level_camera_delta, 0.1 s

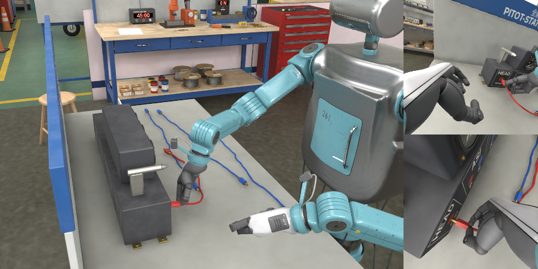R -46 662 875, -13 65 -75, -25 71 66, 0, tips 16 36 107, 19 54 109, 7 45 63. L 113 594 733, -43 57 70, 85 0 52, 24, tips 16 -19 106, 17 -74 107, 6 -44 74. Base. Camera 710, 1 44 90, 100 -2 0

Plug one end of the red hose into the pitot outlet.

R502499501500500500500t503510495i501491495m500500500 L499500500500500500501t500500500i500500501m500500501 B500500500
